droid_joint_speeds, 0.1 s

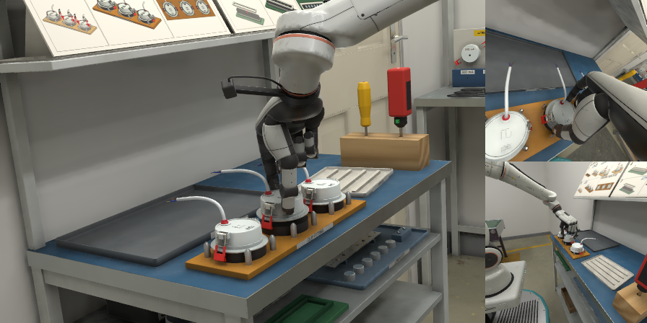R joints -37 -4 116 -61 71 71, 523 192 70, 1 0 -100, 83 -55 1, 43, tips 22 22 176, 21 108 170, 9 64 89, -14 61 79, -31 60 72. Torso joints 288. Base. Camera -223 966 372, 72 -66 -22, -69 -72 -9

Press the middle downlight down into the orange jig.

[0.12, 0.04, -0.11, 0.23, 0.04, -0.19, 0.80, 0.000, 0.000, 0.000, 0.000, 0.000, 0.000, 0.000, 0.000, 0.000, 0.000, 0.000, 0.000, 0.000, 0.000, 0.000, 0.000, 0.000, 0.000, 0.00]
